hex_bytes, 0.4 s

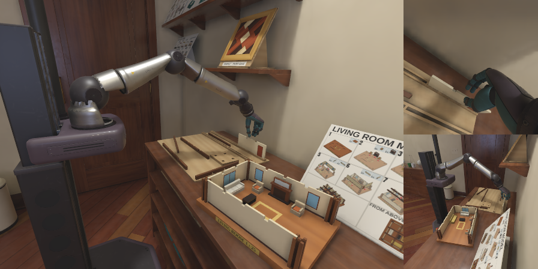R 282 340 1022, 0 100 0, 88 0 48, 16, tips 15 31 125, 24 62 125, 7 62 125, -10 40 66, -21 39 60. Base. Camera 460, 1 32 95, 100 -2 0

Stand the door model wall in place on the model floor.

7EB7FA800800800800D53800800800800800800800800800800800800800800800800800800
